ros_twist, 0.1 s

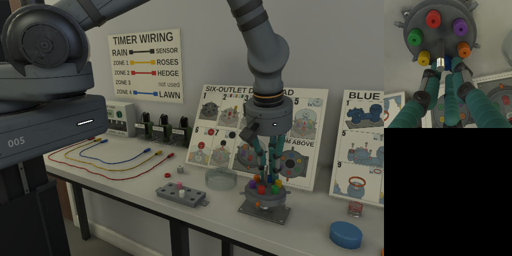R 457 395 83, 0 23 -97, -87 -48 -12, 17. Base. Camera 614 -211 388, -52 81 -28, 85 53 -4

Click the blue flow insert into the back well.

twist: {linear: {x: 0.004, y: 0.004, z: 0.035}, angular: {x: 0.00, y: 0.00, z: 0.00}}
gripper: {position: 0.010}
cmd_vel: {linear: {x: 0.000, y: 0.000}, angular: {z: 0.00}}
